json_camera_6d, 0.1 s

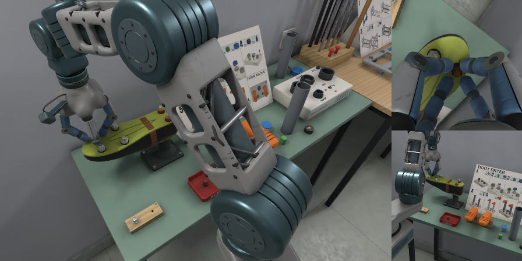R -260 7 673, -2 70 71, -42 -65 63, 21, tips 0 -20 158, 20 0 157, 0 20 157, -20 0 157. Base. Camera 677, 2 -70 -71
{"arm": {"position": [-0.260, 0.007, 0.673], "rotation": [-0.905, 0.286, -0.314, -0.425, -0.649, 0.631], "gripper": 0.021, "thumb": [0.000, -0.020, 0.158], "index": [0.020, 0.000, 0.157], "middle": [0.000, 0.020, 0.157], "ring": [-0.020, 0.000, 0.157]}, "base": [0.000, 0.000, 0.000]}

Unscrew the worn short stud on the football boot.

{"arm": {"position": [-0.260, 0.006, 0.672], "rotation": [-0.998, -0.058, 0.024, 0.058, -0.708, 0.704], "gripper": 0.021, "thumb": [0.000, -0.020, 0.158], "index": [0.020, 0.000, 0.157], "middle": [0.000, 0.020, 0.157], "ring": [-0.021, 0.000, 0.157]}, "base": [0.000, 0.000, 0.000]}
